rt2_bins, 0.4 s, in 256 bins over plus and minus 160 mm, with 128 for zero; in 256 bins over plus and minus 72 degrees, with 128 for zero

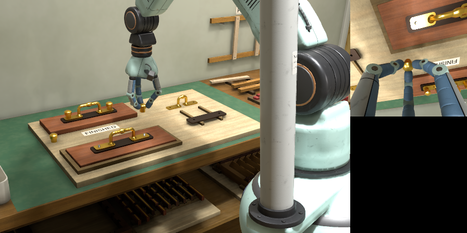R 521 -43 110, 1 0 -100, 82 57 1, 17, tips 0 -19 146, 14 8 146, -12 7 146. Base. Camera -360 732 575, 63 -66 -40, -72 -70 2

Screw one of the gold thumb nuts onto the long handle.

0 82 163 117 128 128 152 251 128 128 128 128 128 128 128 128 128 128 128 128
